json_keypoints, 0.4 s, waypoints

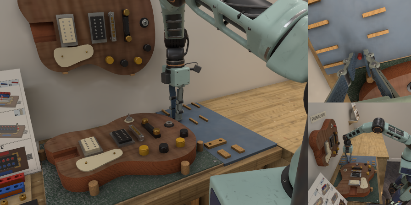R 627 103 34, 0 0 -100, -95 -32 0, 21. Base. Camera -209 281 412, 93 -11 -36, -13 -99 -5
{"arm": {"points": [626.7, 102.8, 154.1, 646.2, 109.4, 34.1, 607.5, 96.3, 34.1]}, "base": [0.0, 0.0, 0.000]}

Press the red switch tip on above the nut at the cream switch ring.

{"arm": {"points": [626.0, 103.5, 154.1, 639.3, 108.0, 34.1, 613.2, 99.2, 34.1]}, "base": [-0.1, -0.1, 0.000]}
